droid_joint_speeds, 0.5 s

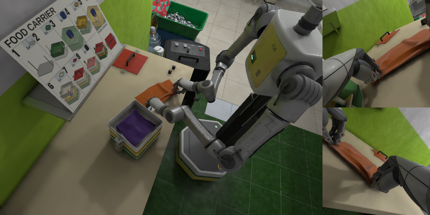R joints 6 17 -68 103 -45 -97 95, 437 -92 843, 30 -16 -94, 82 -45 34, 0, tips 17 40 134, 25 56 136, 6 56 135, -11 57 131. L joints 17 29 -49 100 18 -31 16, 586 60 843, 25 -24 -94, -68 65 -35, 0, tips 18 -45 134, 26 -56 135, 6 -57 136, -11 -56 132. Torso joints 861. Base. Camera 618 697 1817, -8 -55 -83, -99 -7 14

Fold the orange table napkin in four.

[0.00, 0.00, 0.00, 0.00, 0.00, 0.00, 0.00, 0.82, -0.002, -0.017, 0.002, 0.001, 0.016, -0.001, 0.000, 0.012, 0.000, 0.000, 0.013, 0.000, 0.00, 0.00, 0.00, 0.00, 0.00, 0.00, 0.00, 0.82, -0.003, 0.018, 0.003, -0.002, -0.015, 0.000, -0.001, -0.013, -0.001, 0.000, -0.010, 0.000, 0.000, 0.000, 0.000, 0.000]
